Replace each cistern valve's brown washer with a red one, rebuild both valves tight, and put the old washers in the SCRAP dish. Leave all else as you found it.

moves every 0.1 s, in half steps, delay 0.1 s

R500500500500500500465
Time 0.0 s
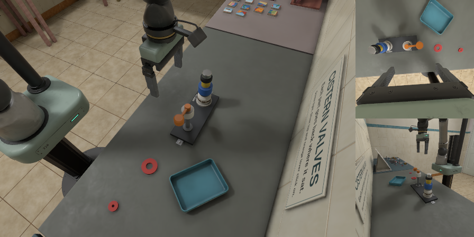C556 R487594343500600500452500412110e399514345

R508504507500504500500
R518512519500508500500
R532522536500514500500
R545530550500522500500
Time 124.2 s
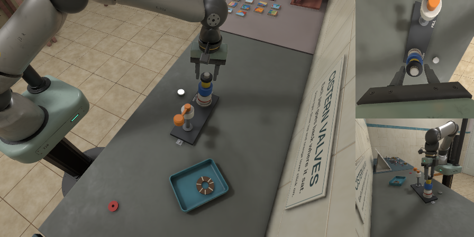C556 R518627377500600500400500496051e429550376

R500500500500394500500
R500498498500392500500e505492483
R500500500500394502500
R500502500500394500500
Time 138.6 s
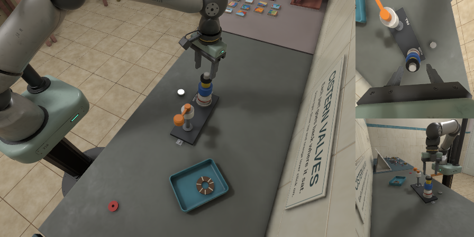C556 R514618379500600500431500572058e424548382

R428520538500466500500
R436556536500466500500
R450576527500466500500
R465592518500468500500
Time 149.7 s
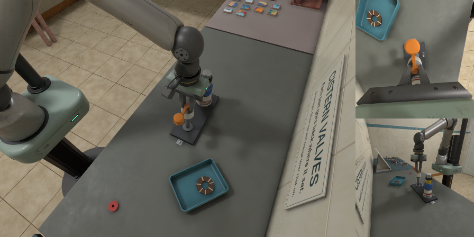C556 R500626345500600500412500548021e419535370

R471476516500510502500
R447500530500518502500e459476527
R443538532500522500500e467488536
R450572527500524500500
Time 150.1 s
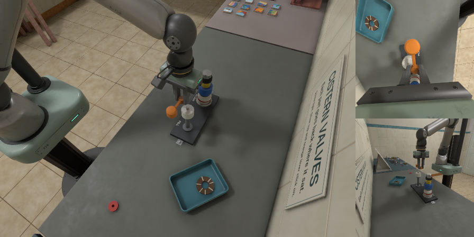C556 R492623350500600500418500557021e412530374

R460590523500524500500
R462592522500522500500
R463592520500522500500
R467590517500522500500
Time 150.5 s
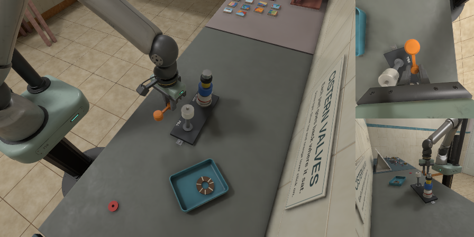C556 R483642355500600500429500570021e413534380

R476580513500516500500
R486568509500510500500
R493550504
R496534501
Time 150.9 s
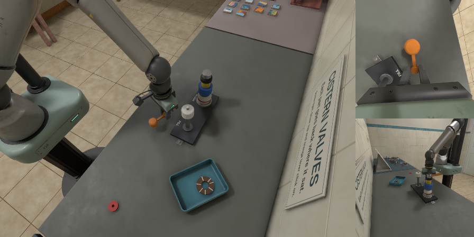C556 R479659357500600500437500578021e417540383

R500518500
R500506500500500500519
hold
hold
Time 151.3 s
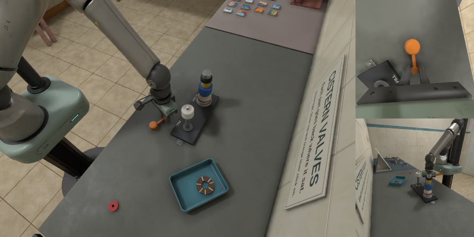C556 R478662357500600500437500578032e418541383

hold
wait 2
R500480500
R502456500
R504430499500502500500
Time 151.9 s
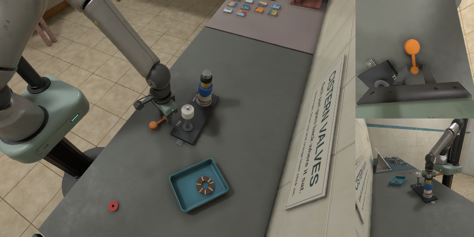C556 R479659357500600500437500578040e416539383

R509412496500506500529e465468501
R516404490500512500500
R524404487500518500500
R529404482500522502500
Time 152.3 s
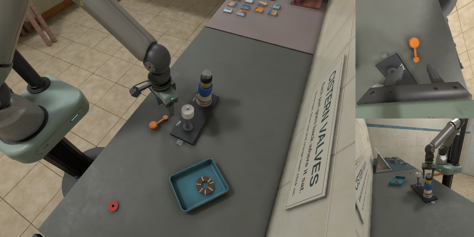C556 R481643356501600500441500581069e410533382

R533406481498522502500
R546418474498526500500
R559438469500528500500
R566488464500526500500
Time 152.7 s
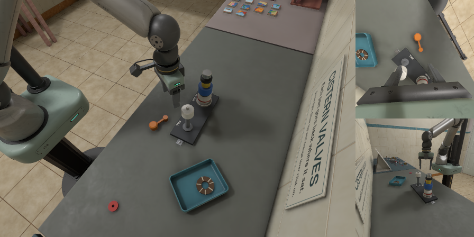C556 R490621351500600500459500591069e411532379

R562538465500520500500
R539566480500512500500
R513568493
R500554500
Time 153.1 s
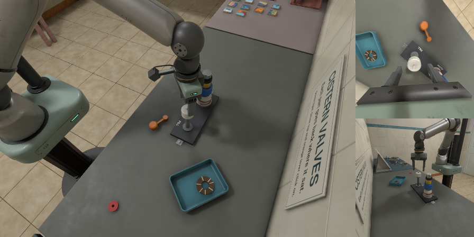C556 R500629345499600500471500596069e422541377

R500536500
R500518500
R500506500
R500502500
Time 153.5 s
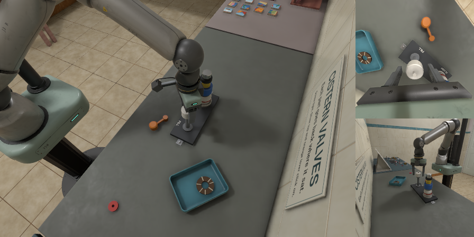C556 R500635345500600500471500596069e423543377

hold
hold
hold
R500500500500500500460
R500500500500500500460
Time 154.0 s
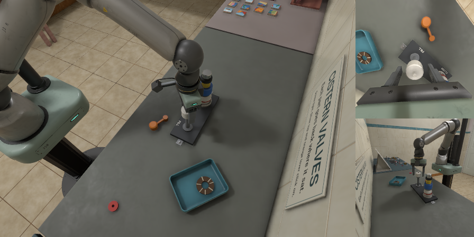C556 R500635345500600500470500596067e423543377

R500500500500500500460
R500500500500500500460
R500500500500500500490
R500500500500500500490
R500500500500500500490
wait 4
R500500500500456500500e498494492
R500500500500410500500
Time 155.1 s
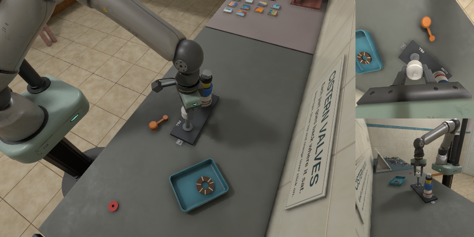C556 R500635345500600500467500594041e423542377

R500498500500394500500
R500498500500394500500
R500498500500394500500
R500498500500394500500e498484472
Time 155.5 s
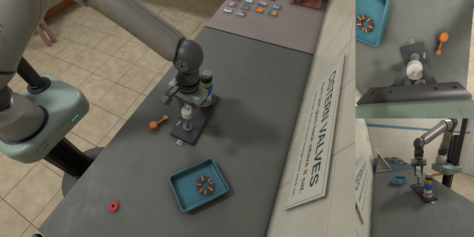C556 R500635345500600500414500551041e423539371

R500498500500394500500
R500498500500394500500
R500498500500394500500
R500498500500394500500
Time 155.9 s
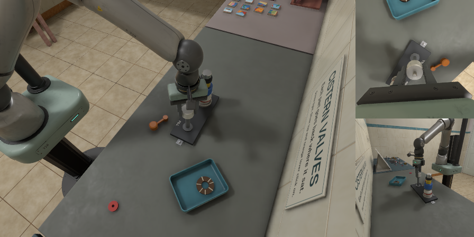C556 R500635345500600500404500473041e422535364

R500498500500394500500
R500496500500394500500e501492473
R500496500500392500500
R500496500500394500500
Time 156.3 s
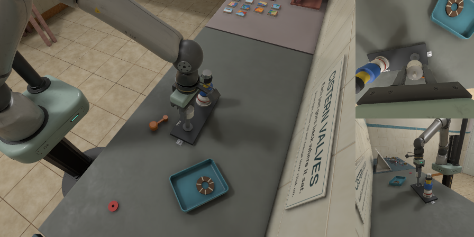C556 R500635345500600500462500408041e422532356

R500496500500394500500
R500496500500394500500
R500496500500394500500
R500496500500392500500
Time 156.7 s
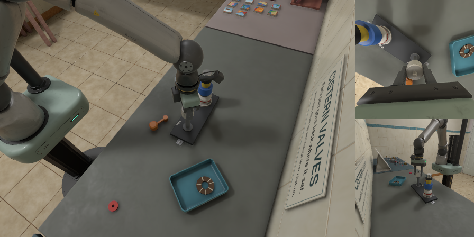C556 R500635345500600500540500408041e422531348

R500496500500394500500e499498476
R500494500500394500500
R500494500500394500500
R500494500500392500500
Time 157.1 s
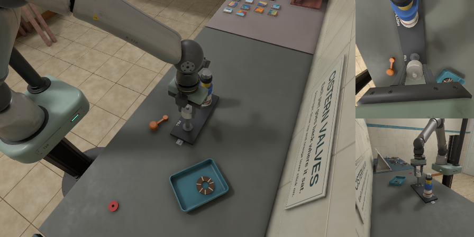C556 R500635345500600500594500466041e422531342

R500494500500394500500
R500494500500394500500
R500494500500394500500
R500494500500394500500
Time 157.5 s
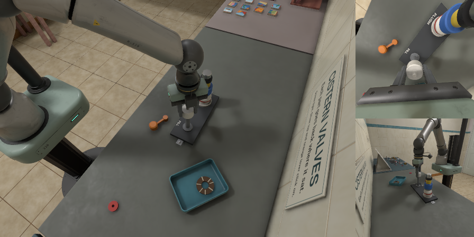C556 R500635345500600500590500544041e423531335

R500494500500394500500e499500474
R500494500500400500500
R500494500500438500500
hold
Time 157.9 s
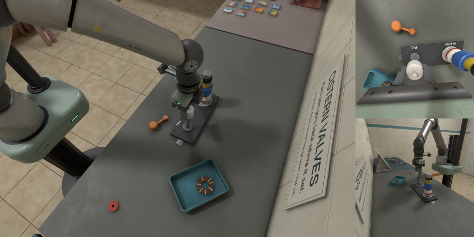C556 R500635345500600500536500593041e423532329

R500494500500498500500
hold
R500494500500500500510
hold
